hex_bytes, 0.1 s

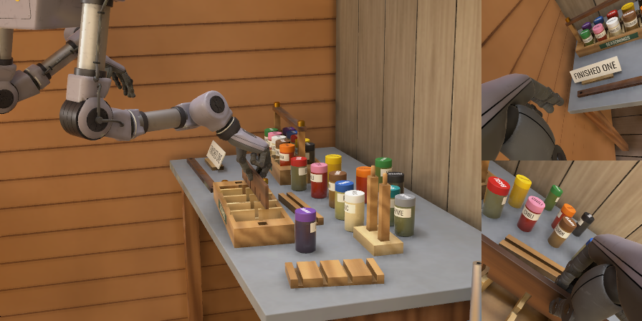R 23 472 1745, 5 100 7, 97 -6 21, 2, tips 15 37 124, 21 54 126, 5 54 125, -12 43 56, -28 40 51. L -403 321 2189, 0 100 0, -72 0 -69, 96, tips 15 12 123, 26 -105 124, 5 -106 125, -16 -106 122, -40 -102 103. Base. Camera 588, -1 24 97, 100 3 0

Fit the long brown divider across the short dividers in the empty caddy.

7F67CE826800800800FFF800800800800800800800800800800800800800800800800800800800800800000800800800800800800800800800800800800800800800800800800
